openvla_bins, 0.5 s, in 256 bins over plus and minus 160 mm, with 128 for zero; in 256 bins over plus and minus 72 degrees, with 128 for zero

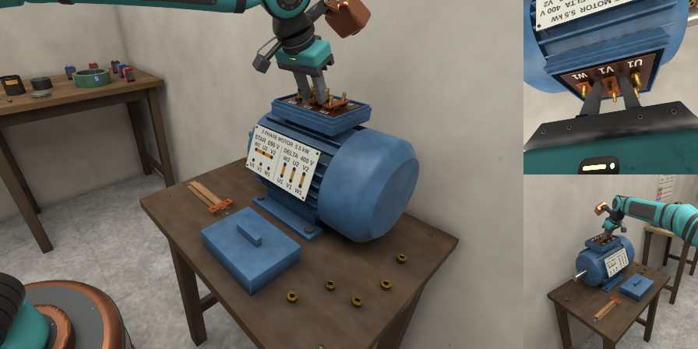R 114 -173 641, 36 60 71, -64 -39 66, 34. Base. Camera 489, -1 -86 -52

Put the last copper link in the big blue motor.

70 132 120 129 127 127 79 128 128 128
